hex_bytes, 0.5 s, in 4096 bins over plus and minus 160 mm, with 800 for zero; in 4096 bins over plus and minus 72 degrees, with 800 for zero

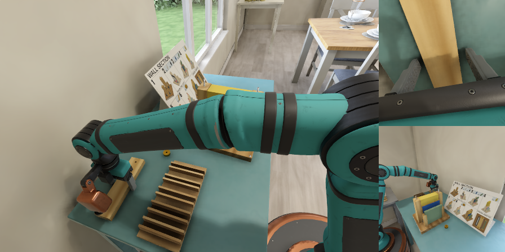R -275 561 338, 0 100 0, 96 0 -29, 80. Camera 581, -5 67 74, 100 7 0

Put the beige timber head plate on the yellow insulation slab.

8057FE80A800800800A06
